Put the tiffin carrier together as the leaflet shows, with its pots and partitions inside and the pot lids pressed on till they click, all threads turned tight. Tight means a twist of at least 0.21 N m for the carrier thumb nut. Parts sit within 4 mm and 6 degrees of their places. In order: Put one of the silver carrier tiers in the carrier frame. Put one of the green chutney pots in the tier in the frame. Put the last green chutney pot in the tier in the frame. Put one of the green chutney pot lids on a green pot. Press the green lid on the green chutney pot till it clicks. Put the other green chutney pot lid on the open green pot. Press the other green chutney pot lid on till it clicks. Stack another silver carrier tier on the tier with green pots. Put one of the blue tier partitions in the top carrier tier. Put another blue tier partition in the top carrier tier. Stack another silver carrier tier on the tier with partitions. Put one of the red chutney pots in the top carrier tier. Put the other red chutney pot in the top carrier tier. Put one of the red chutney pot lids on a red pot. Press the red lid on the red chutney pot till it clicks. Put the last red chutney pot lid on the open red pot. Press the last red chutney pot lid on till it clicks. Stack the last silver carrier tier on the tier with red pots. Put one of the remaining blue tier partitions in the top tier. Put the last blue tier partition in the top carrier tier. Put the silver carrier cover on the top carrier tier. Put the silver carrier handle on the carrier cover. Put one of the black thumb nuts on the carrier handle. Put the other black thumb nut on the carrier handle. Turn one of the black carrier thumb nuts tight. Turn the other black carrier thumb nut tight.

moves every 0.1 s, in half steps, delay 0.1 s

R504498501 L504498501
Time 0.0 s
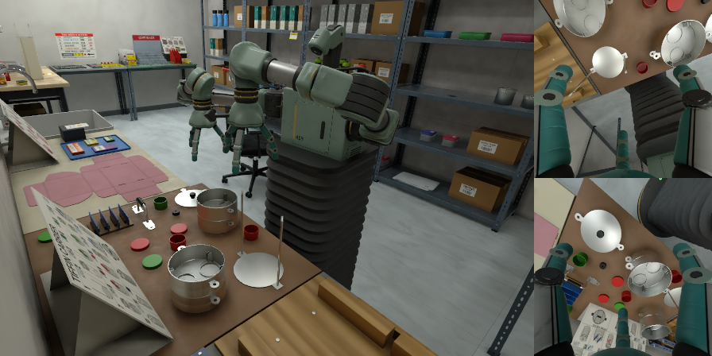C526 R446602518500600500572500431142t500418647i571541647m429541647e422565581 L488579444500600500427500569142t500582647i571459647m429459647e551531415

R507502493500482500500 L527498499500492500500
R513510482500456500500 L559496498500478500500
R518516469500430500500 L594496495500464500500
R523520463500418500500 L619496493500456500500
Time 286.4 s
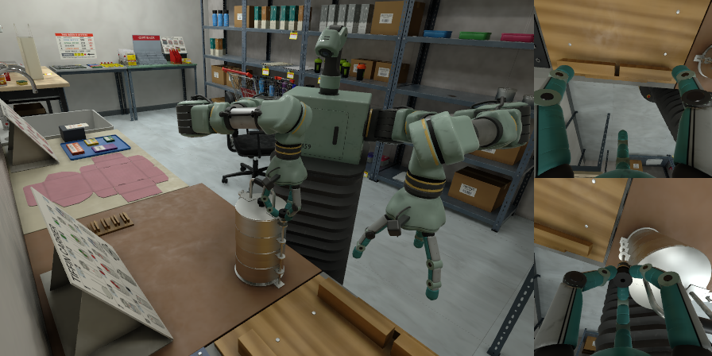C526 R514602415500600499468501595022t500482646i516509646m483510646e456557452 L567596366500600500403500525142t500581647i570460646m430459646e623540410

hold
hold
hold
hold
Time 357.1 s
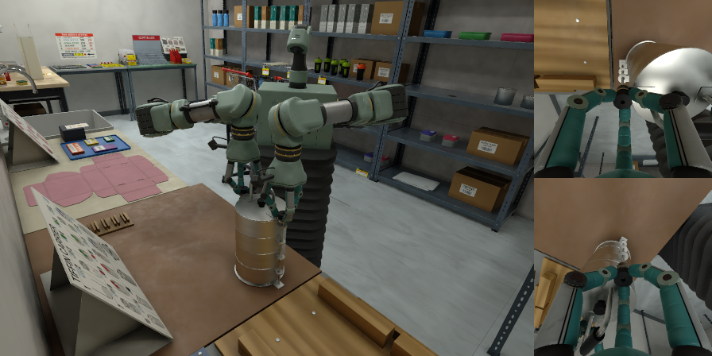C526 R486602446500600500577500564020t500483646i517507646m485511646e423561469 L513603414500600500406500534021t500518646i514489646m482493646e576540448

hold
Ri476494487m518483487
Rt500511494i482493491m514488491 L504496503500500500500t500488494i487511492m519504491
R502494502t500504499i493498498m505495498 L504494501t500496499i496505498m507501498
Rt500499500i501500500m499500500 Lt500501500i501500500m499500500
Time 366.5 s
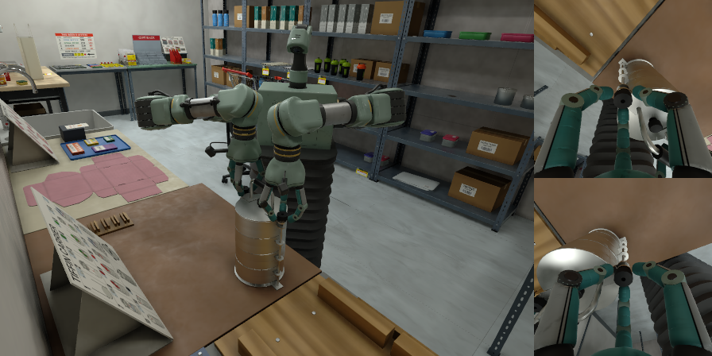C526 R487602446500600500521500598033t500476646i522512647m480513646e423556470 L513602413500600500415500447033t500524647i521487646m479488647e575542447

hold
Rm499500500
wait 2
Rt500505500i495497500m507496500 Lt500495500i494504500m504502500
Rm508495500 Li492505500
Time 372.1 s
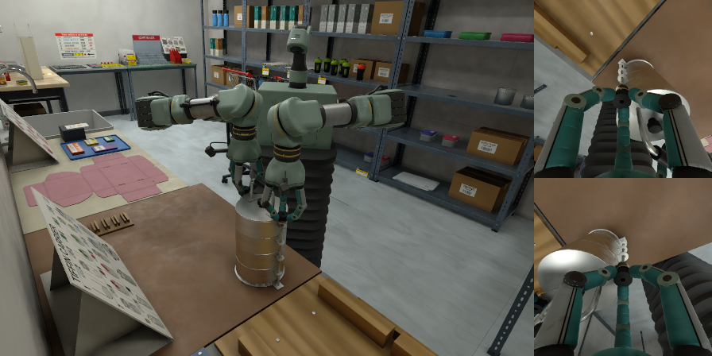C526 R487602446500600500528500596021t500482646i516508646m484510646e423558470 L513602413500600500406500465021t500517646i515488645m482493646e576542447

R502496502500532500500t500514494i481492490m517488490 L504496501500570500500t500483491i485513490m523507487
R502496502500532500500t500515492i478492488m519486488 L504496503498570500500i487515491m525505488
R502496502500532500500t500516492i476492487m519485487 L504496503498570500500i489517491m526503487
R502496502500526500500i476493487m519484487 L504494503498558500500i491518491m526500488
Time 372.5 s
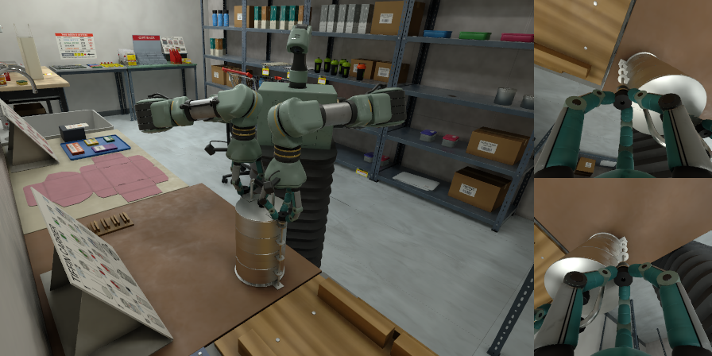C526 R487602446500600500544500590020t500483646i517507646m485512646e423559470 L513603413500600500400500503020t500516645i511485644m481498645e575541447

R501496504500518500500i475494487m518482487 L506494503500538500500i492520491m526497489
Lt499484492i493522491m527495489
Ri474496487m516481488 Lt499484492i493523491
R502496502 Lt499484492i494524491m528494489
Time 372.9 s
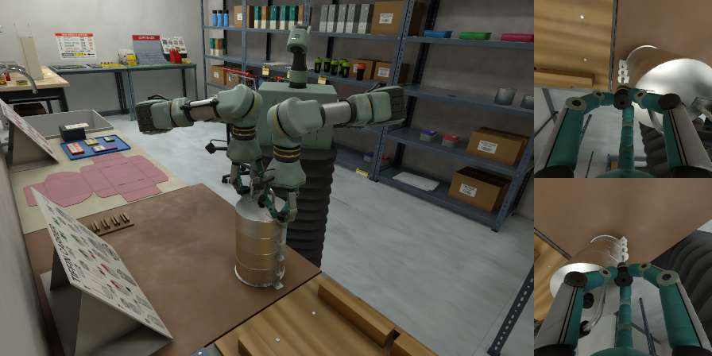C526 R487602446501600500552500585020t500483646i517506646m486513646e423559469 L513603413500600500403500523020t500516646i511484644m481499645e575541447

Ri474497487m516480488 Lt499484492i494525491m528493489
Rt500511495i482494491m514488492 L506494501500498500500
R502494502t500504499i493499498m504494498 L506496501500478500500t499484492i493526490m528493488
Rt500499500i501500500m499500500 L506496501500456500500t499483491i493526489
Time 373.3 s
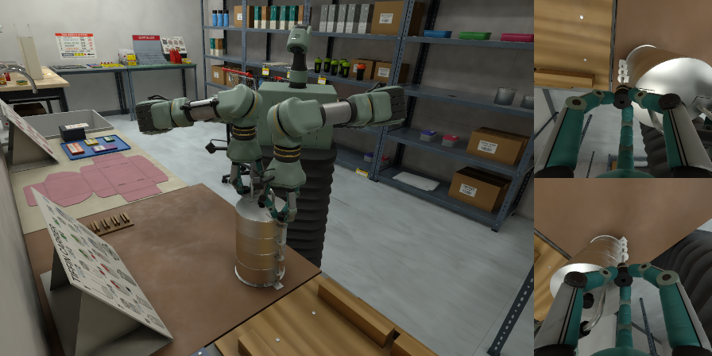C526 R487602446501600500552500585021t500483646i517506646m485513646e423559469 L513603413500600500402500522020t500517646i513486645m482498645e575541447

Rt500498500i502501500m498501500 L506496501500436500500t498483491
R502496502500494502500t500497499i503502499m498501499 L504496503500432500500t498483491
R502496502500468502500t500496500i504502500m498501499 L504496501500448500500t498484491
R504498503500436502500 Lt498484492m523497489
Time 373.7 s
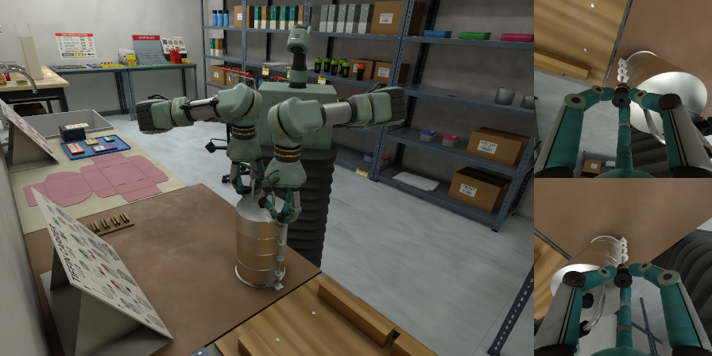C526 R487602447500600500552500586028t500480646i519507646m480516647e423559469 L513603413500600500401500488020t500517646i519490646m486493645e575542447

R504498503500410500500t500498500 Lt498484492i485520488
R504500503500404500500m502499499 Lt498484492m520499490
R504498503500428500500m503499499 Lt498484492i483518488
Lt499484491m519500490
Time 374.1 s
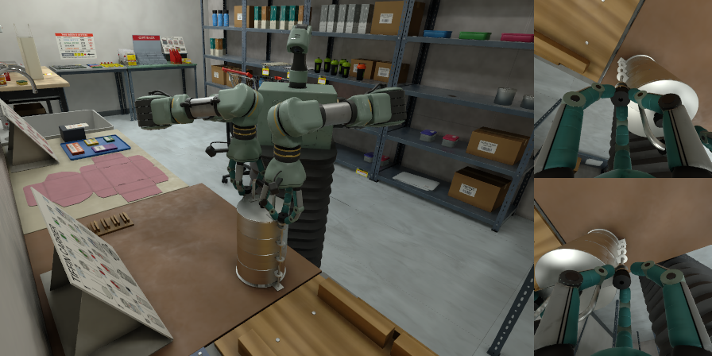C526 R487602447500600500508500600032t500478646i521508646m479516647e423555470 L513603413500600500402500480020t500516646i521491646m488491645e575542447

R504498503500486500500m503499499 Lt499484491
Lt499484491i482517488
Lt499484492
Rm502499499
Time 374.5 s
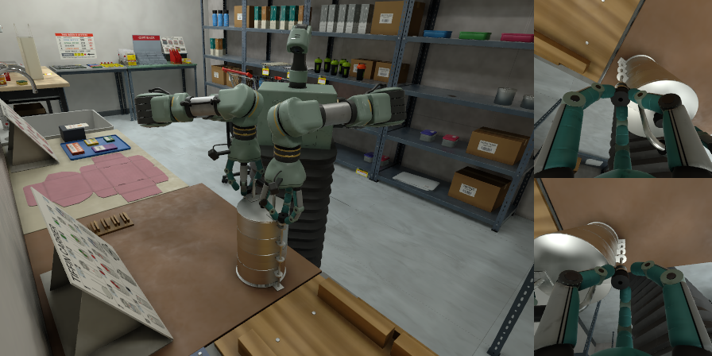C526 R487602447500600500497500600031t500478646i521509646m481516646e423555470 L513603413500600500402500480020t500516645i521491646m488491645e575542447

R506496501
R512496502
R516496503 Lt499484492i481516488m518501491
hold
R508498501i501501500m500500501
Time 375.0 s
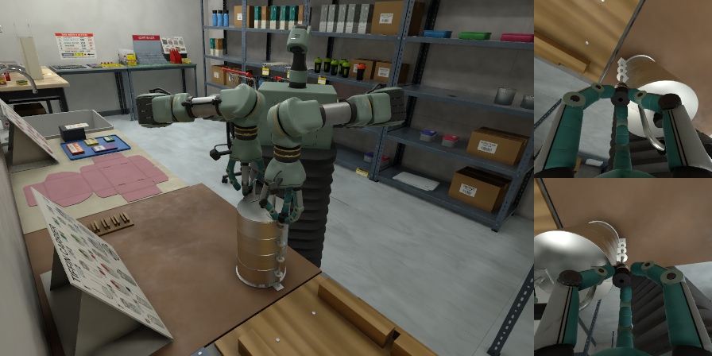C526 R489602447500600500497500600030t500478646i521509646m482515645e424555469 L513603413500600500402500480020t500516646i520491646m488491645e575542447

Rt500498500i501502500m498499501
Rt500498501i500503500m497498501
Rt500498501 Lt499484492i480515488
Rt500502501i496500501m501496501
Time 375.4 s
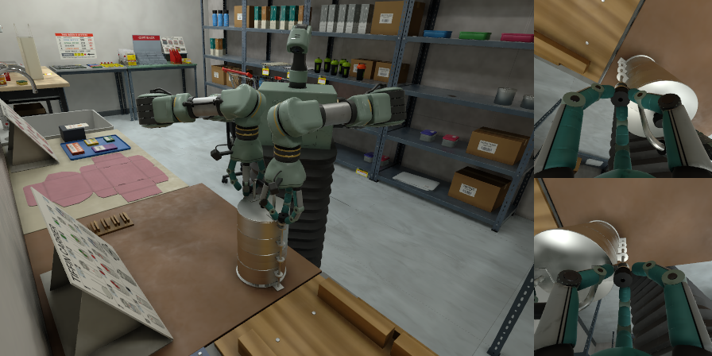C526 R489602446500600500497500600032t500476646i522511646m480514646e424555469 L513603413500600500402500480020t500516645i520490646m488491645e575542447

Rt500504500i496499500m503496500
Rt500505500i496498500
Rt500505500i495498500m500499500
Rt500505500i496498500
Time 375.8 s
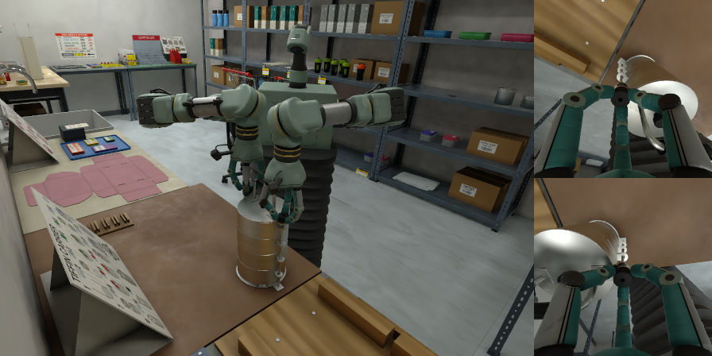C526 R489602447500600500497500600026t500480647i517510647m481512647e424555469 L513603413500600500402500481020t500516646i520490646m488491645e575542447

Rt500501499i499500499m502498499 Li479514488m517501492
Rt500506497i493496496m511493495
Rt500511494i487492492m517490491
R504496503500504500500t500512494i486492492m517490491
R504496503500524500500i487493493
R503496505500546500500t500511495m515491492
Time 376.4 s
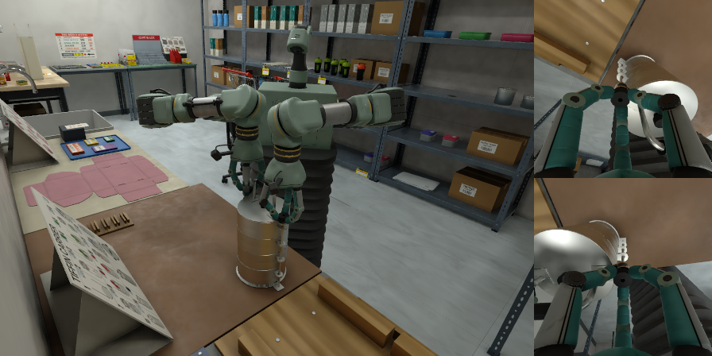C526 R489602446500600500498500600022t500482646i515509646m482511646e424555469 L513603413500600500402500481020t500516645i520489646m487491645e575542447

R503496505500564500500
R503496505500572500500i486494493m514489492
R503496505500574500500t500512495i484495493m514488492 Li479514487m518502491
R504496503500574502500t500511495i485498493m512487492
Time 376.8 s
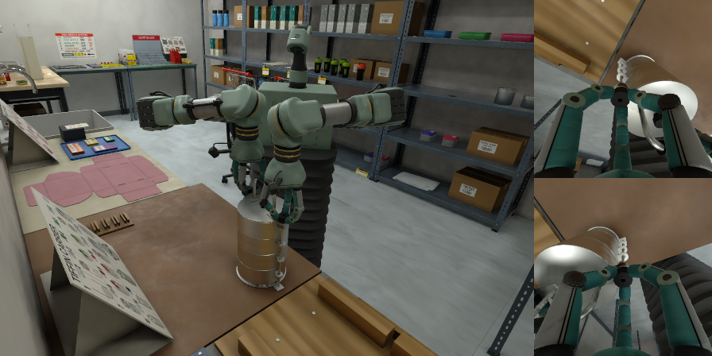C526 R489603447500600500531500595021t500482646i516505645m484513646e424558469 L513602413500600500402500481020t500515645i520489646m487491645e575542447

R504496503500574502500t500512494i483499492m513484491e505524493
R504496501500572502500t500513493i481499491m514480489 L506496503500500500500
R504496503500552500500t500514493i478499490m515477488 Li478513487m517502492
R502494502500530500500i478501490m513474488
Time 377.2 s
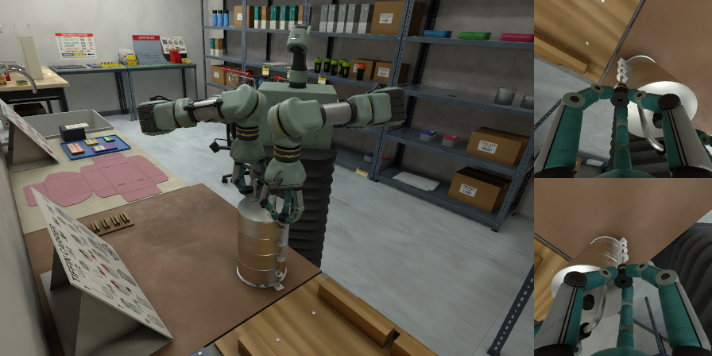C526 R489603447500600500566500575020t500484645i516502644m488517645e425561468 L513602413500600500402500481020t500515645i520489646m487491645e575542447

R502494502i477503490m511473488
Ri476505490m510471488
hold
Rt501514493i476507490m509470487
Rt500507497i488503496m508486494 Lt500492496i488507494m509501496
Rt500501500i501500500m501500500 L503494505t500501500i499500500m500501500
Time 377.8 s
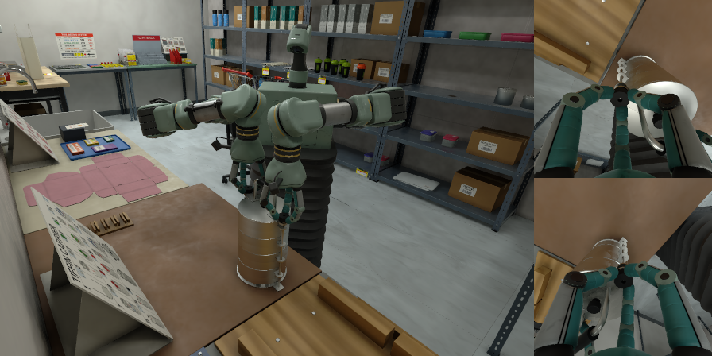C526 R489602447500600500572500570020t500484645i516502644m488518646e425561468 L513602413500600500402500481020t500515645i520489646m487491646e575542447

Rt500498500i502501500m499500500 Lt500502500i501499500m499499500
R504494503t500497500i502502500m497500500 Lt500503500i502499500m498498500
R504482503t500496500i502502500m496500500 L504482503t500503500i503498500m497497500
R503462505t500493500i506507500m492500500 L504462503t500508500i506496500m492495500
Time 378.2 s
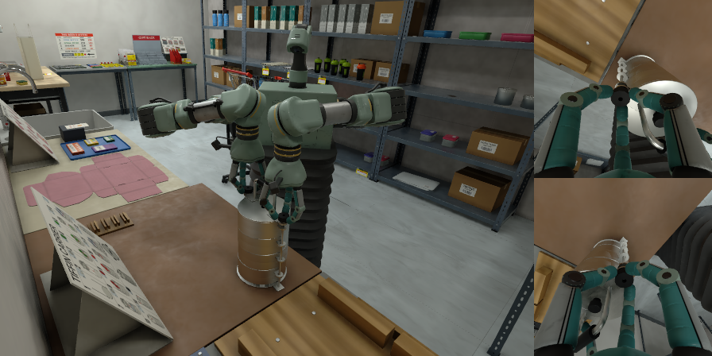C526 R489602447500600500572500569026t500480645i519503645m486520646e425561468 L513602413500600500402500481026t500519646i522487646m485489646e575541447

R496438513t500493500i507509501m491498500 L516438501t500508500i505497500
R482420531t500494501i505509502m493496501 L536422500i502499500m493498500
R464420553i502506502m495496501 L564420495i498501501m496499501
R450432574m498497501 L590432494t500501501
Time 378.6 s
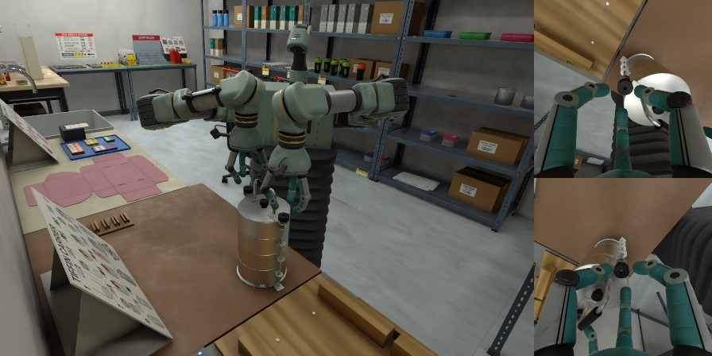C526 R487591450500600500572500569039t500473646i525512646m477516646e423553470 L517591412500600500402500481040t500527646i526485646m477486646e578534450

R442448583m499498500 L601448490i498501500
R442460583i499501500 L601460490
R456472565 L581472492
R473482540 L549484497
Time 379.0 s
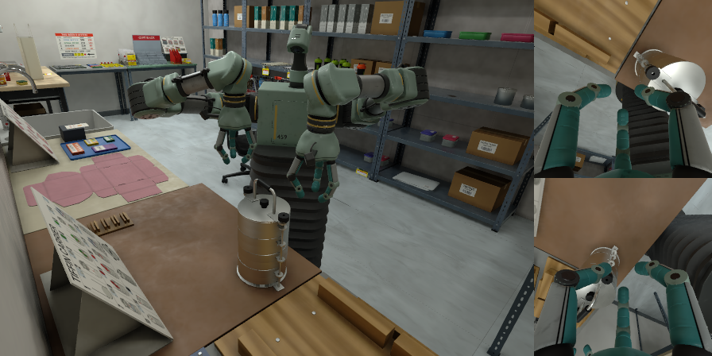C526 R477584463500600499572500569039t500473647i524514647m476514647e414549478 L533584410499600500402499481040t500528647i524486646m476486647e591530452

R491492519
hold
hold
hold
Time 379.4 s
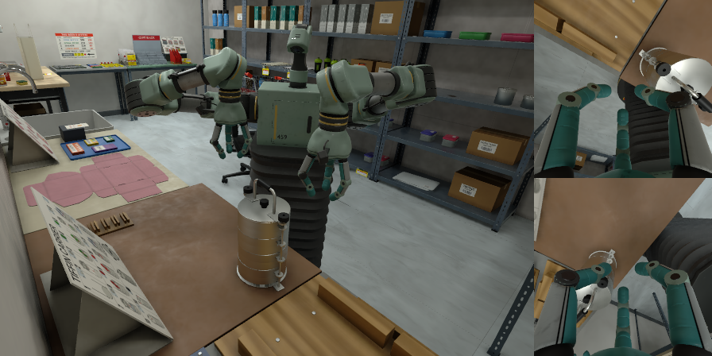C526 R476583465500600500572500569039t500473647i524514647m476514647e413549480 L535583410500600500402500481040t500528647i524486646m476486647e592529452

L503496505
L503496505
hold
R502498502
hold
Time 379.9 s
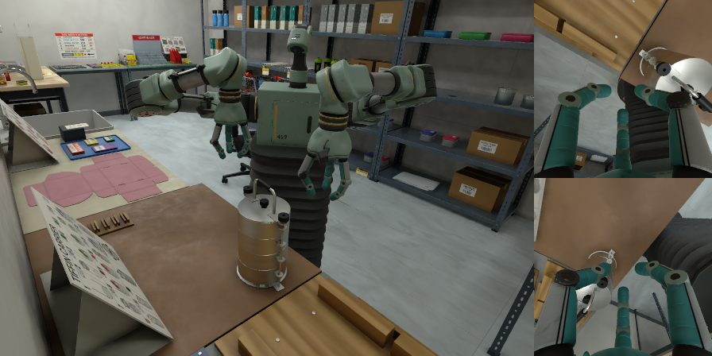C526 R476583465500600500572500569039t500473647i524514647m476514647e413549480 L536583410500600500402500481040t500528647i524486646m476486647e593529452

hold
hold
hold
hold
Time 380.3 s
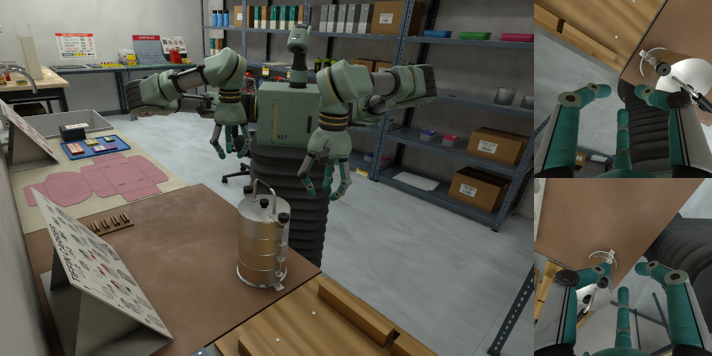C526 R476583465500600500572500569039t500473647i524514647m476514647e413549480 L535583410500600500402500481040t500528647i524486646m476486647e592529452

hold
hold
hold
hold
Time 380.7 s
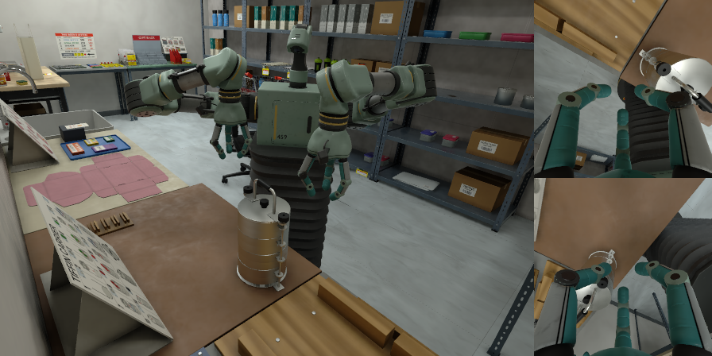C526 R476583465500600500572500569039t500473647i524514647m476514647e413549480 L535583410500600500402500481040t500528647i524486646m476486647e592529452

done
